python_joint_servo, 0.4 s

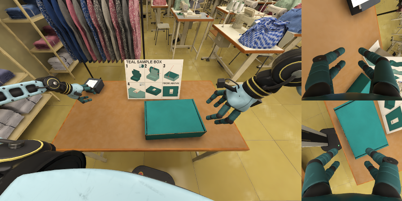R joints 82 64 -65 123 -76 90 -114, 393 -166 310, 3 31 -95, 100 -9 0, 63, tips 18 -40 131, 19 40 131, -19 41 131, -19 -40 131. L joints 40 102 -66 101 -70 34 -31, 446 509 154, 51 -14 -85, 79 -30 53, 30, tips 19 23 131, 19 -24 131, -19 -24 131, -19 25 131. Torso joints 752. Base. Head 14 52. Camera 125 20 645, 60 15 -79, 25 -97 0
right.servo_j([1.427, 1.122, -1.141, 2.155, -1.320, 1.567, -1.994])
right.gripper.move(0.063)
right.move_thumb(0.018, -0.040, 0.131)
right.move_index(0.019, 0.040, 0.131)
right.move_middle(-0.019, 0.041, 0.131)
right.move_ring(-0.019, -0.040, 0.131)
left.servo_j([0.706, 1.784, -1.150, 1.759, -1.219, 0.594, -0.538])
left.gripper.move(0.030)
left.move_thumb(0.019, 0.023, 0.131)
left.move_index(0.019, -0.024, 0.131)
left.move_middle(-0.019, -0.024, 0.131)
left.move_ring(-0.019, 0.025, 0.131)
torso.move(0.752)
base.move(0.000, 0.000, 0.000)
head.move(0.251, 0.902)

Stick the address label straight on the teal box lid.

right.servo_j([1.427, 1.120, -1.141, 2.154, -1.321, 1.568, -1.994])
right.gripper.move(0.064)
left.servo_j([0.857, 1.695, -1.476, 1.450, -0.557, 0.319, -1.095])
left.gripper.move(0.029)
left.move_index(0.019, -0.023, 0.131)
left.move_middle(-0.019, -0.023, 0.131)
left.move_ring(-0.019, 0.023, 0.132)
